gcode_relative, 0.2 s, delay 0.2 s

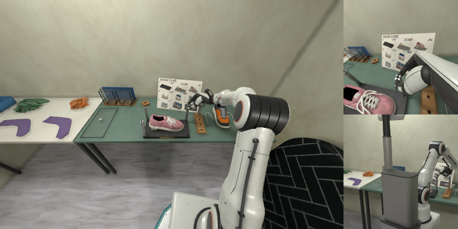R 751 151 194, -10 69 -71, 99 14 -1, 6, tips 21 46 176, 23 82 177, 10 64 89, -14 61 79, -31 60 72. Base. Camera 24 170 763, 72 12 -68, 16 -99 0

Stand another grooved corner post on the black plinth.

G91 G1 X0.2 Y0.3 Z-3.2 A-0.3 B2.0 C0.5 S0.0
